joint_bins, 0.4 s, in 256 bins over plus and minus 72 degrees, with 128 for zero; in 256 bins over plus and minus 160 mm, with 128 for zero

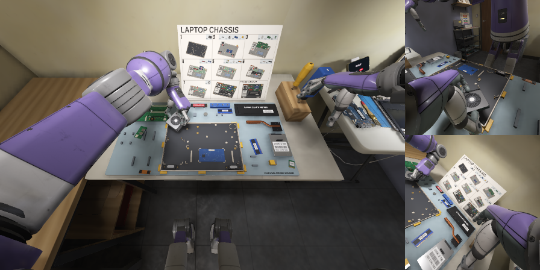R joints 62 97 -40 125 83 -46 16, 429 -334 205, 0 0 -100, 94 33 0, 96, tips 15 -12 123, 21 106 124, 4 106 125, -13 107 122. L joints 96 0 -61 13 84 -111 -103, 493 113 47, -38 26 -89, 57 82 0, 31, tips 16 -16 108, 16 -78 109, 6 -45 63, -10 -43 56. Torso joints 408. Base. Head 0 60. Camera 161 0 511, 50 0 -87, 0 -100 0

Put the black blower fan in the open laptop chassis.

128 128 128 128 128 128 128 255 128 128 128 128 128 128 128 128 128 128 128 128 118 144 126 167 136 125 146 41 128 128 128 128 128 128 128 128 128 128 128 128 128 128 128 128 128 128
